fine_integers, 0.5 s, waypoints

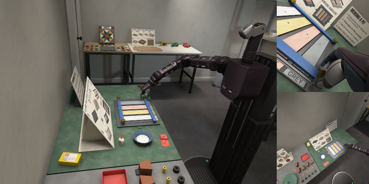R 537 -384 48, 0 3 -100, 100 2 0, 24, tips 13 11 105, 13 60 105, 6 36 62, -8 33 55, -17 33 50. Base. Camera 888 871 765, -21 -86 -46, -98 20 7
53673,-38431,4827,-21863,-22302,-342,2434,1269,1108,10471,1281,5962,10527,563,3641,6231,-789,3344,5541,-1744,3320,5012,0,0,0

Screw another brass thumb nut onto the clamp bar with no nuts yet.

53686,-38408,4813,-21874,-22286,-367,1118,1245,2063,10472,1287,5020,10535,563,3643,6243,-791,3346,5500,-1815,3325,4933,2,8,4
